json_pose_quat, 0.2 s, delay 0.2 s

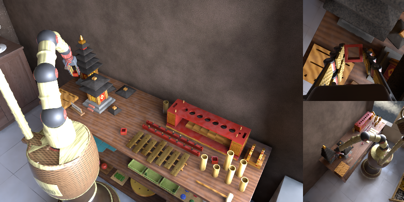R 673 362 216, 29 10 -95, 32 -95 0, 39. Base. Camera -657 -854 1422, 68 29 -67, 37 -93 -2
{"arm": {"position": [0.673, 0.362, 0.216], "rotation": [0.026, -0.975, -0.162, -0.151], "gripper": 0.039}, "base": [0.000, 0.000, 0.000]}

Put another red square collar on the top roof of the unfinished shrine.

{"arm": {"position": [0.651, 0.279, 0.268], "rotation": [0.004, -0.988, -0.046, -0.150], "gripper": 0.030}}
